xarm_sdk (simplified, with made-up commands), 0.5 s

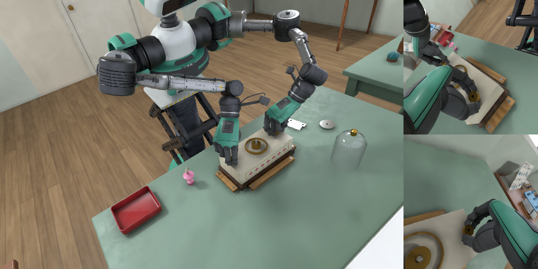R 519 -103 92, 0 -1 -100, 62 -78 0, 17, tips 16 30 124, 23 62 125, 6 61 125, -10 40 63, -21 39 57. L 519 91 92, -1 1 -100, 37 93 1, 21, tips 15 -25 124, 24 -62 125, 7 -61 126, -10 -40 66, -22 -39 59. Base. Camera 966 -426 674, -68 35 -64, 56 81 -16
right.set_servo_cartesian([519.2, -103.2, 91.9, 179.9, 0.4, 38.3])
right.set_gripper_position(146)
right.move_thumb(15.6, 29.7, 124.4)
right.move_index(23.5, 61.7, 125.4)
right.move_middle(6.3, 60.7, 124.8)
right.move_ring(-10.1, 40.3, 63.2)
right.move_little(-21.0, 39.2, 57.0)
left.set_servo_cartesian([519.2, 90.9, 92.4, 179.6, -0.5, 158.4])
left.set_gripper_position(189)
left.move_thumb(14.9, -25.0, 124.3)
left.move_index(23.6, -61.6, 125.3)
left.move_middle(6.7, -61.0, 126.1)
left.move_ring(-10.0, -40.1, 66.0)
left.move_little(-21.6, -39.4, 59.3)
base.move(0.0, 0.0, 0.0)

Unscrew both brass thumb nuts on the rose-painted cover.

right.set_servo_cartesian([520.3, -104.1, 93.2, 180.3, 0.5, 91.8])
right.set_gripper_position(16)
right.move_thumb(16.1, 47.0, 119.2)
right.move_index(22.3, 52.8, 122.4)
right.move_middle(6.2, 54.2, 121.8)
right.move_ring(-10.0, 40.8, 58.3)
right.move_little(-20.9, 39.8, 53.3)
left.set_servo_cartesian([520.2, 92.6, 92.4, 179.8, 0.1, 212.3])
left.set_gripper_position(10)
left.move_thumb(16.0, -43.0, 120.1)
left.move_index(22.4, -52.0, 122.5)
left.move_middle(5.5, -50.6, 121.9)
left.move_ring(-9.9, -40.1, 60.4)
left.move_little(-20.4, -39.4, 55.8)
base.move(0.0, -0.1, 0.0)
